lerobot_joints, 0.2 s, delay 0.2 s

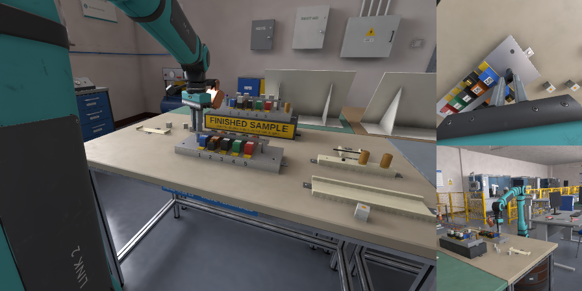R joints -14 0 108 0 73 40, 625 140 889, 0 0 -100, 44 90 0, 17. Base. Camera 24 -192 1107, 85 35 -39, 38 -92 1
{"j1.pos": -13.8, "j2.pos": -0.3, "j3.pos": 107.6, "j4.pos": 0.2, "j5.pos": 72.6, "j6.pos": 40.2, "grip.pos": 16, "forward.pos": 0.0, "left.pos": 0.0, "turn_left.pos": 0.0}

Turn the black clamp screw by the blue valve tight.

{"j1.pos": -13.9, "j2.pos": -0.2, "j3.pos": 107.5, "j4.pos": -0.1, "j5.pos": 72.9, "j6.pos": -17.0, "grip.pos": 16, "forward.pos": 0.0, "left.pos": 0.1, "turn_left.pos": 0.0}
